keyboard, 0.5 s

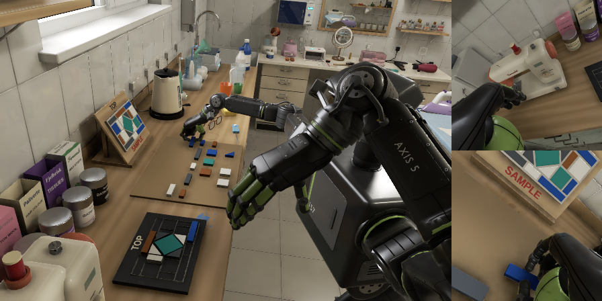R -95 702 1327, 0 100 0, -99 0 13, 5, tips 18 32 107, 19 60 108, 7 44 65, -10 42 58, -21 41 53. L 94 340 433, 0 100 0, 98 0 20, 96, tips 15 12 123, 21 -106 124, 4 -106 125, -13 -107 122, -28 -104 102. Base. Camera 725, 4 48 87, 100 -7 0

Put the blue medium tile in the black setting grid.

R> a10 r27 s94 x5 middle 0 1 -1 ring 0 1 -1 little 0 1 -1
